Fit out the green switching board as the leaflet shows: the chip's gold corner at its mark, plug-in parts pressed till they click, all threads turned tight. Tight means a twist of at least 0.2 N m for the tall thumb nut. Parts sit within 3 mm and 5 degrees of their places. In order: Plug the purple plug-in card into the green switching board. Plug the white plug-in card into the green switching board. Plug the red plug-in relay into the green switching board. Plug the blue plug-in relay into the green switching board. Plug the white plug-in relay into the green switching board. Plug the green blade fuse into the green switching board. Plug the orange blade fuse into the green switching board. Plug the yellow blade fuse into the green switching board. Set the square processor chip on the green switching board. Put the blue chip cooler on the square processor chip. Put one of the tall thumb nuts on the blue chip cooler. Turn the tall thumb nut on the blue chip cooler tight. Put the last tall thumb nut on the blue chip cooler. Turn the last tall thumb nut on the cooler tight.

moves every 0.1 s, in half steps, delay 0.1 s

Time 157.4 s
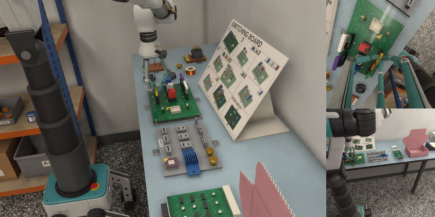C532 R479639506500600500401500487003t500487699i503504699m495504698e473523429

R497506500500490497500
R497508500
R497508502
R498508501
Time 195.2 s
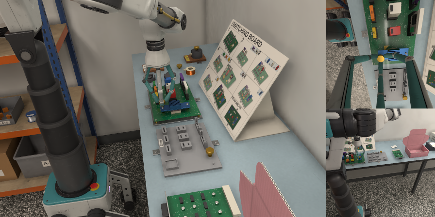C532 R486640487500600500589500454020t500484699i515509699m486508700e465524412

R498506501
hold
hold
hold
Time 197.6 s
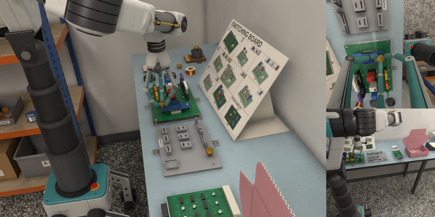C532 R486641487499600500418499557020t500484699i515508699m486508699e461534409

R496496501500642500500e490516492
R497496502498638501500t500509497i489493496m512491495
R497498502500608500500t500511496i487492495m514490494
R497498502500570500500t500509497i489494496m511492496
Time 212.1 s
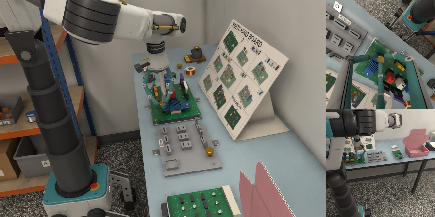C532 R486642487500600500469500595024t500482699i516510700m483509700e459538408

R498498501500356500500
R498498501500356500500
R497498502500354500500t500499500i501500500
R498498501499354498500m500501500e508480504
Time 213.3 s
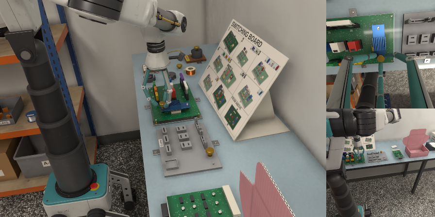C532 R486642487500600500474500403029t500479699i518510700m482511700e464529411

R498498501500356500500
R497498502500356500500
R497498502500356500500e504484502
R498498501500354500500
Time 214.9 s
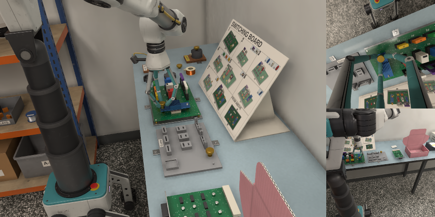C532 R486642487500600500568500573021t500484699i514510699m485508700e467522414

Rt500513496i483487493
Rm519492493
R497496502500510500500e501494502
R497496502500528500500i484487493e500498500
R497496502500560500500
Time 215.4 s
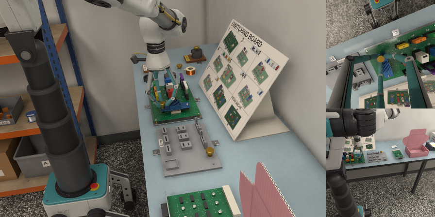C532 R486642487500600500572500570019t500484699i514509699m486508699e467521414

R497496502500596500500
R497496502500622500500
R497496502500638500500
R497496502500642500500e495512496
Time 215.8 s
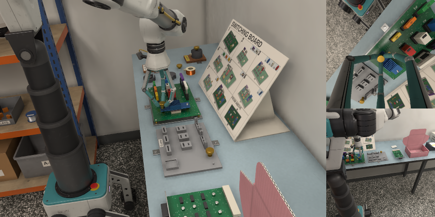C532 R486642487500600500596500526019t500484699i515508699m487509699e466522414

R498496504500644500500
R498498504500644500500i482489493m516490493
R498498504500644500500
R500496503500646500500e493512490
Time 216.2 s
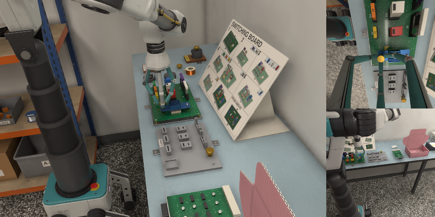C532 R486642487500600500585500448019t500484699i515508699m487509699e466524413

R500496503500646500500
R500496503500644500500
R500498503500644500500
R498498501500644500500
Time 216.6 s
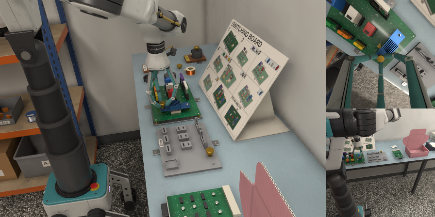C532 R486642487500600500520500402019t500484699i515508699m487508699e465527412

R498498501500646500500e491514491
R498498501498646501500
R498496501498644501500
R498498501498644501500
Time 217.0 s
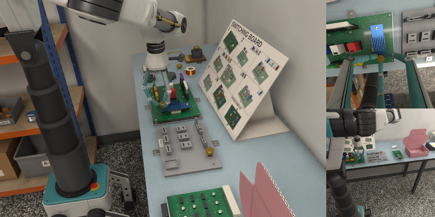C532 R486642487499600500434500425019t500484699i515508699m487508699e463530411

R498498501499644498500i481490493m516490494
R497498500499646498500e490514490
R497498500500646500500
R497498500500644500500
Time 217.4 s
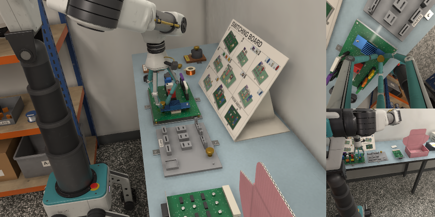C532 R486642487500600500401500487019t500484699i514508699m487508699e462532410

R497498500500644500500
R497498500500644500500e490516492
R496498501500646500500
R496498501500646500500
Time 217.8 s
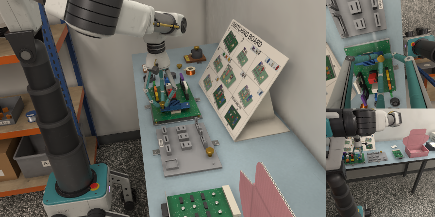C532 R486642487500600500430500571019t500484699i514509699m486508699e461536409

R496498501500644500500e490516492
R496498501500624500500
R497498502500590500500
Rt500506498i491494497m509495497
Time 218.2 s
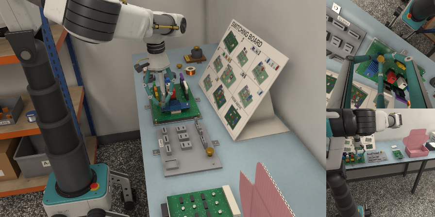C532 R486642487500600500489500599019t500484699i514509699m486508699e459538408

R497498502500512500500t500499500i500500501m500500501
R497498502500468500500i501501500m499500500
R497498502500422500500t500499500i501501500m499501500
R497498502500386500500t500498500i502501499m499501499
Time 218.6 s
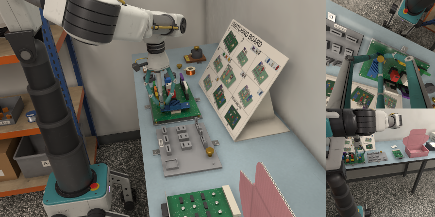C532 R486642487500600500492500600023t500483699i515510700m484508700e459538408

R498496501500366500500e508478501
R498496501500358500500
R498498501500356500500m500501500
R500498503500356500500
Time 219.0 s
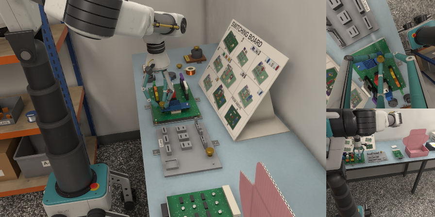C532 R486642487500600500427500568026t500481699i517511699m483509699e460536408

R497498502500356500500e508482504
R498496501499356498500m498500500
R498496501499356498500t500499500i501500500
R497498502500356500500
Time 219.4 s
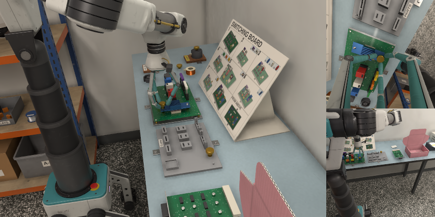C532 R486642487500600500401500483028t500480699i517511699m482510699e462532410

R497498502500356500500e506484505
R497498502500356500500
R498498501500356500500
R500498503500356500500e506484505
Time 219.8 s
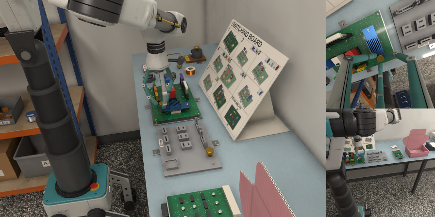C532 R486642487500600500445500416029t500480699i518511699m482510699e464530411

R498498501500356500500
R498498501500356500500
R497498502500356500500e504486502
R497498502500356500500
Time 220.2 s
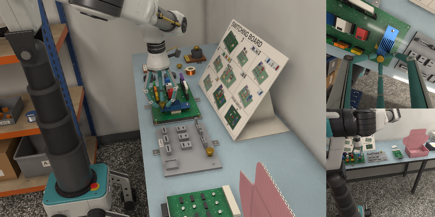C532 R486642487500600500513500401029t500480699i518511699m482510699e464528412

R497496502500356500500
R498496501500356500500e504484502
R498498501500356500500
R498498501500356500500
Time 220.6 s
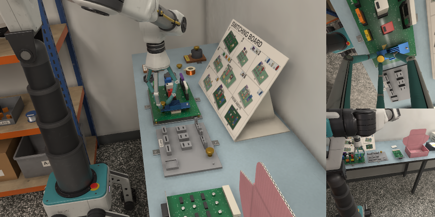C532 R486642487500600500587500451029t500480699i518511699m482510699e466525413

R498498501500356500500
R497498502500356500500e503488505
R497498502500356500500
R500498503500372500500t500504500i497498500m504498500
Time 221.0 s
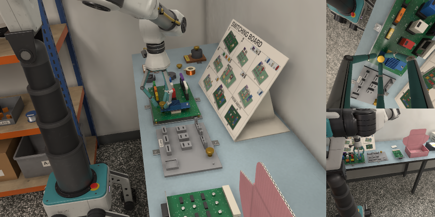C532 R486642487500600500598500520029t500480699i518511699m482510699e466523414

R498498501500398500500
R498498501500432500500t500504500i497498500m504498500
Rt500499500i497498500m501500500
Rt500502500m504498499
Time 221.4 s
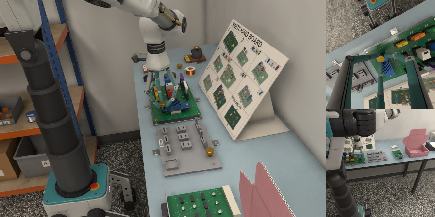C532 R486642487500600500573500568023t500483699i516509699m484508700e467522414

Rt500508498i492494497m510495497
R497498502500498500500t500513496i486491494m516491494
Rt500514495i484490493m518491493
Rm517491493
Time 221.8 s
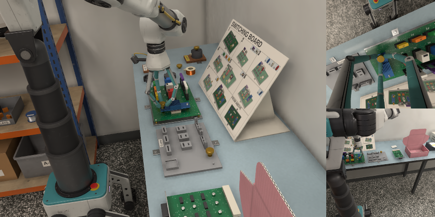C532 R486642487500600500570500571020t500484699i514509699m486508699e467522414

R497496502500504500500
R497496502500520500500t500512496i485489494
R497496502500542500500e500498500
R497496502500576500500
R497496502500608500500
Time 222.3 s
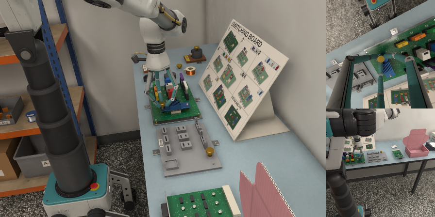C532 R486643487500600500576500564019t500484699i514509699m486508699e467522414

R497498502500628500500
R497498502500636500500
R497496502500640500500m516489493e493512490
R498496501500640500500
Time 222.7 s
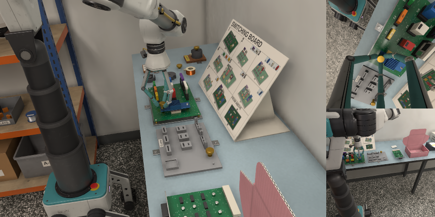C532 R486643487500600500600500505020t500484699i514508699m486508699e466523414

R498498501500640500500
R498498501500640500500
R498496501500640500500e493510490
R497498502500642500500
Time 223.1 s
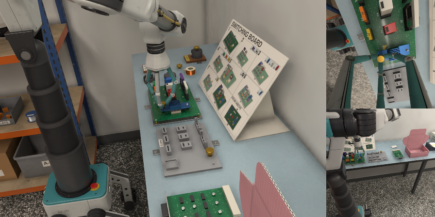C532 R486643487500600500566500425019t500484699i514508699m486508699e465526412

R498498504500640500500
R500498503500640500500
R498496501500640500500
R498496501498642501500m515489494e493514493
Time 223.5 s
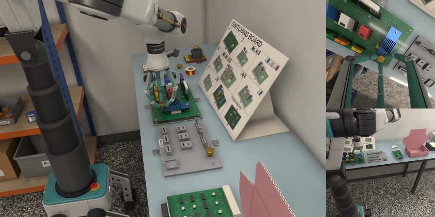C532 R486643487500600500503500400019t500484699i514508699m486508699e464528412

R498498501498642501500
R498498501500640500500
R498498501500640500500
R498498501500640500500e490514490
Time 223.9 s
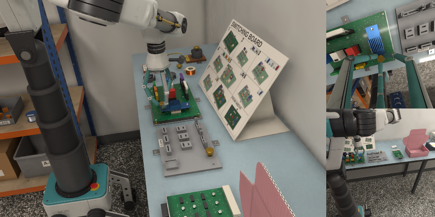C532 R486643487500600500430500428020t500484699i514508699m486507699e463530411

R498498501500640500500
R498498501498636501500
R498498501500606500500
R498498501500570500500t500510497i488492496m511492496
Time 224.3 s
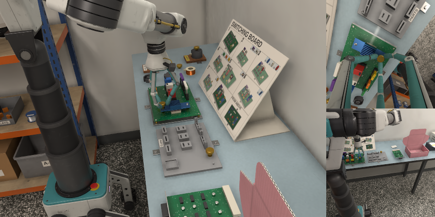C532 R486643487500600500400500499020t500484699i514508699m486507699e462533410

R497498500499528498500t500503499i496497499m504497499
R496498501499492498500t500499500i501500500m499500500
R497498502500444500500t500499500i501501500m499500500
R498498501500404500500t500498500i502501500m499501500e506482501
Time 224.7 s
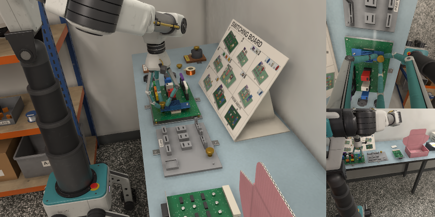C532 R486643487500600500403500523023t500482699i515509699m484508700e461534409

R498498501500378500500m499501500
R498496501500366500500
R497496502500362500500
R497498502500362500500
